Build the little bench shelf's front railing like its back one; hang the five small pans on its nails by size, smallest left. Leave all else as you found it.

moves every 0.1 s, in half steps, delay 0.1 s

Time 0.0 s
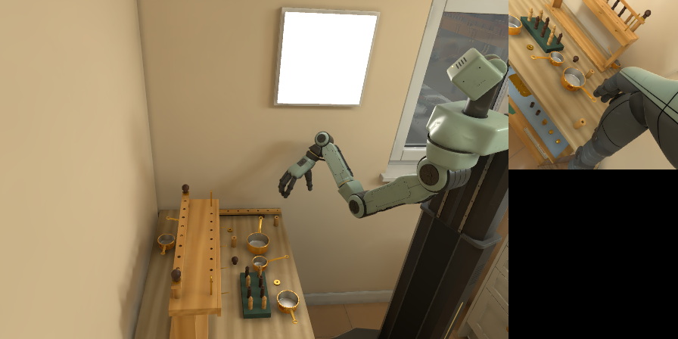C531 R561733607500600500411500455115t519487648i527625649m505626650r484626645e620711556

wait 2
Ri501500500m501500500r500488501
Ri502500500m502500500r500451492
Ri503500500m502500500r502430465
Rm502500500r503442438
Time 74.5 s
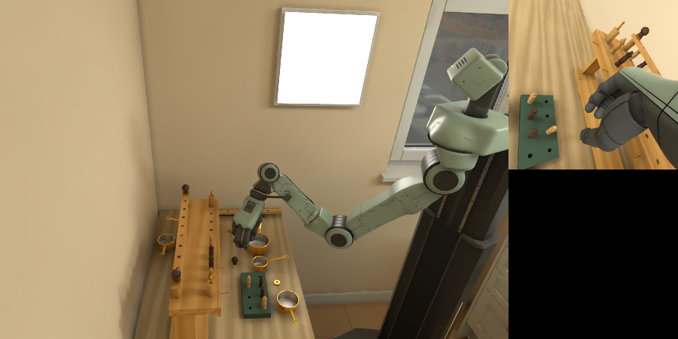C531 R506728508497600503448501415029t519532649i531580650m508580650r487548580e589714513

R502604484496486497500
R499588492498492498500
R500568498
R500548500
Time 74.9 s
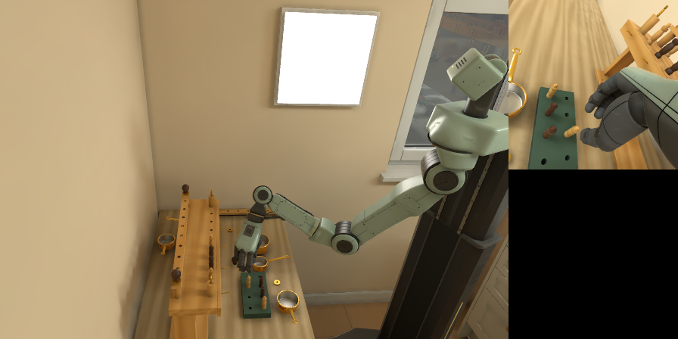C531 R507748504500600500458500409029t519532649i531580650m508580650r487548580e594718511

R500528500
R500512500
hold
hold
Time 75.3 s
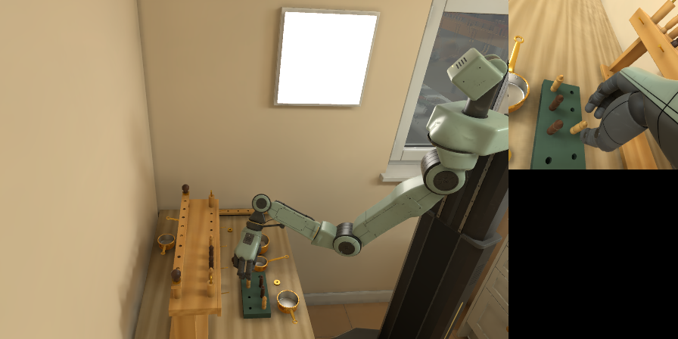C531 R507758504500600500459500409029t519532649i531580650m508580650r487548580e595719511

hold
R500512500
R502528500
R502536500
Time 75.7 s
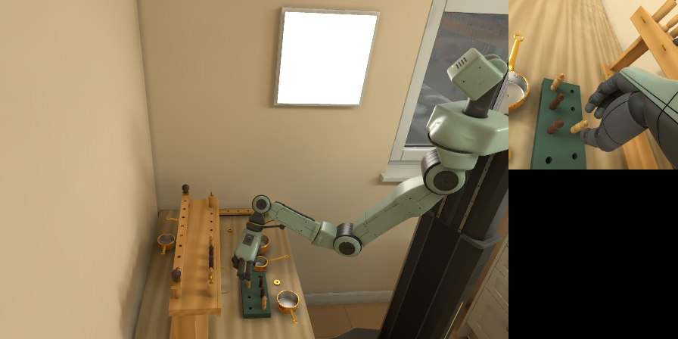C531 R507760504500600500459500409029t519532649i531580650m508580650r487548580e596720511

R500534500t500504499i500497499m500499500
R500530500t500507499i500493499m500495500
R502526500t500509500i500490500m500492500
R502514500t500509500i500491500m500490500
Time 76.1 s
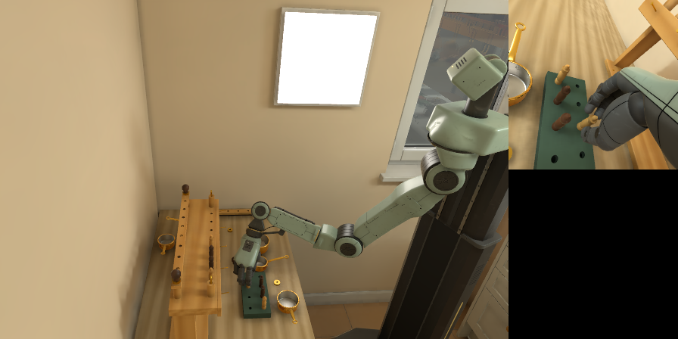C531 R507766504500600500459500409023t519536649i531577650m508579650r487548580e597720510

Rt500503500i500496500m500495500
R500500500t500503500i500497500m500495500
Rt501509497i499495499m500497498r500500498
Rt502520492i498490496m499492495r500500496
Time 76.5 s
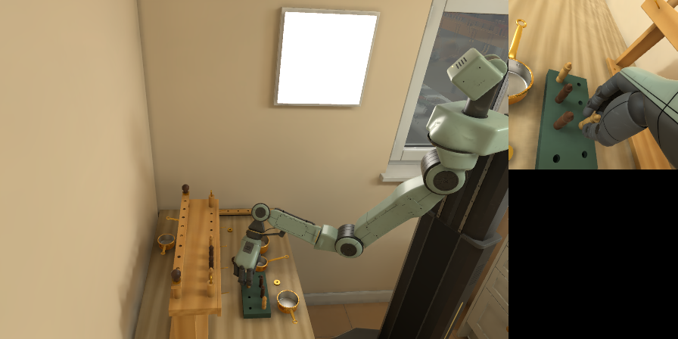C531 R508768504500600500459500409008t519542649i531569650m508570650r487548580e597721510

Rt503524491i497489496m499491495
Rt502514495i498493497m500494497r500500496
Rt502512496m500495498r500500497
Rr500500497
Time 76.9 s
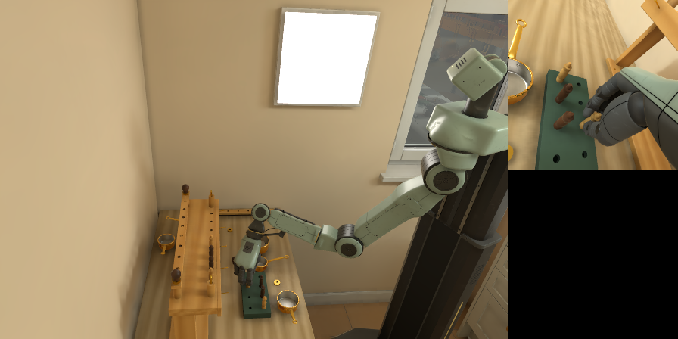C531 R508768504500600500459500409005t519545648i531569650m508570649r487548575e597721510

Rt502511496r500500497
R500496500
R500482500t502512496r500501497
R500464500
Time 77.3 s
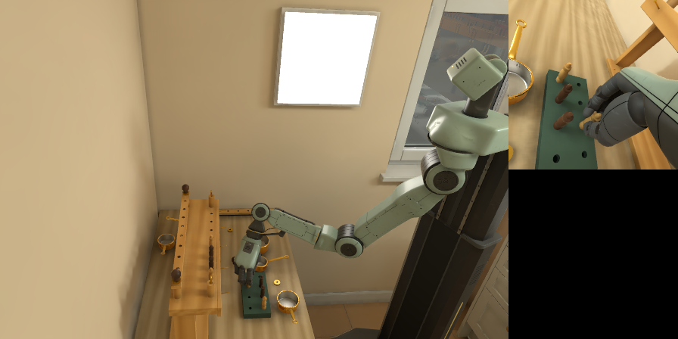C531 R508768504500600500459500409005t519545648i531569650m507570649r487548572e597721510

R500444500498500500500t502513495r500501497
R500430502498502500500r500501498
R497412506496506501500t502514495i498492497m500493497
R495398509492508501500t502517494i498490496m500492496r500502499
